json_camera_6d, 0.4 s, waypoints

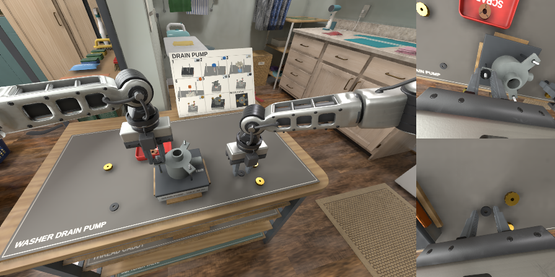R 112 108 536, 0 74 67, 97 -17 19, 34. L -146 56 455, 0 75 67, 97 -17 19, 23. Base. Camera 465, 0 -74 -67
{"right": {"position": [0.112, 0.108, 0.536], "rotation": [-0.251, -0.648, 0.719, 0.968, -0.167, 0.187], "gripper": 0.034}, "left": {"position": [-0.146, 0.056, 0.455], "rotation": [-0.251, -0.644, 0.723, 0.968, -0.166, 0.188], "gripper": 0.023}, "base": [0.000, 0.000, 0.000]}

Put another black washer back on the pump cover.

{"right": {"position": [0.112, 0.112, 0.539], "rotation": [-0.250, -0.648, 0.719, 0.968, -0.167, 0.186], "gripper": 0.034}, "left": {"position": [-0.146, 0.057, 0.456], "rotation": [-0.250, -0.645, 0.722, 0.968, -0.166, 0.187], "gripper": 0.018}, "base": [0.000, 0.000, 0.000]}
